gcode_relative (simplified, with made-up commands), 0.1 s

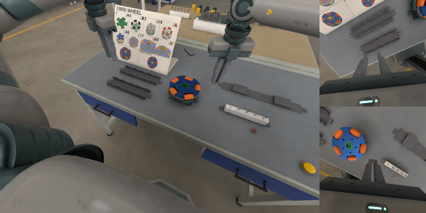R 600 15 155, 0 -1 -100, 41 -91 1, 8. L 510 476 183, 0 0 -100, -30 -95 0, 35. Base. Camera 122 36 524, 54 27 -80, 45 -89 0

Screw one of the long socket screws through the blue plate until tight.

T1 G91 G1 X0.8 Y26.1 Z0.7 A0.2 B0.3 C4.7 S0.0
